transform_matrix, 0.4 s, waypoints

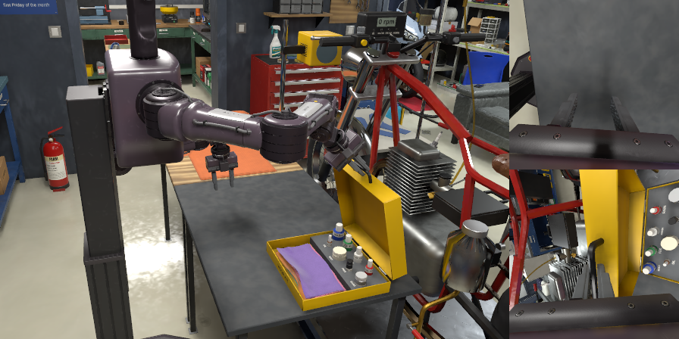R 640 -203 347, 71 -1 -70, -70 0 -71, 9. L 328 219 132, 8 0 -100, 100 -2 8, 51. Base. Camera -53 -1237 897, 30 86 -42, 95 -31 2
right matrix: -0.001 -0.703 0.711 0.640 -1.000 -0.005 -0.007 -0.203 0.008 -0.711 -0.703 0.347; gripper: 0.009
left matrix: 0.018 0.996 0.082 0.328 1.000 -0.017 -0.003 0.219 -0.001 0.082 -0.997 0.132; gripper: 0.051
base: 0.000 0.000 0.000

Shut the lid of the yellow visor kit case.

right matrix: -0.005 -0.705 0.709 0.583 -1.000 0.003 -0.003 -0.203 0.000 -0.709 -0.705 0.334; gripper: 0.006
left matrix: 0.018 0.996 0.083 0.328 1.000 -0.018 -0.002 0.219 -0.001 0.083 -0.997 0.132
base: 0.000 0.000 -0.001
